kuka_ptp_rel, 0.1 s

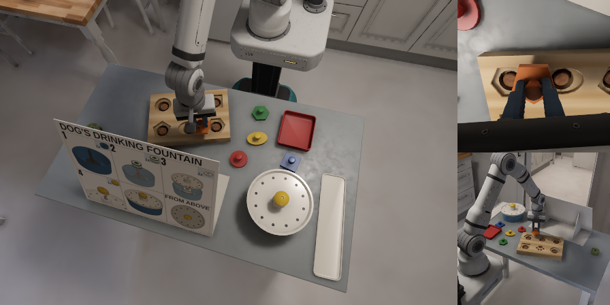R joints 14 28 115 0 38 -36, 520 -110 92, -1 1 -100, 38 -92 -1, 21. Torso joints 539. Base. Camera 831 103 761, -34 -14 -93, -28 96 -5

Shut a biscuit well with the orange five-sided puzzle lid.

PTP_REL {A1 2.50, A2 1.37, A3 -2.04, A4 0.28, A5 0.50, A6 -3.18}
GRIP(14.0)
